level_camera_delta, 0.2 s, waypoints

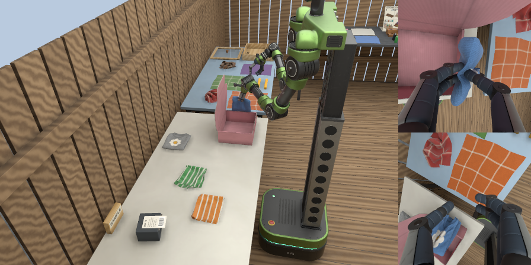R 359 1007 2253, -34 92 17, 91 28 30, 40, tips 0 -29 146, 12 28 146, -12 28 147. L 229 1087 1993, -23 94 27, 27 -21 94, 0, tips 0 7 141, 12 -8 144, -12 -9 144. Base. Camera 1299, -4 56 82, 100 7 0

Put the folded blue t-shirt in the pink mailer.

R500500500500500500499t500500500i500500500m500500500 L495512481503501499500t500486493i500513494m500513494 B500500500
